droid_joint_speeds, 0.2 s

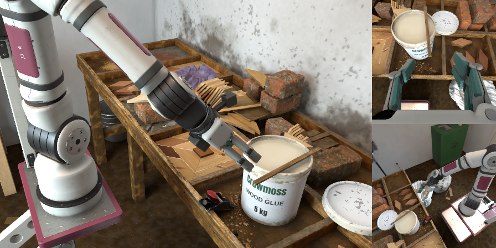R joints -30 -8 -82 134 56 30 78, 622 -269 339, 69 -3 -73, 1 -100 5, 75. Torso joints 393. Camera 184 -789 818, 43 74 -52, 87 -49 1

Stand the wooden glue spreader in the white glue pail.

[-0.83, 0.24, -0.82, -0.09, 0.19, 0.13, -0.10, 0.38, 0.003]
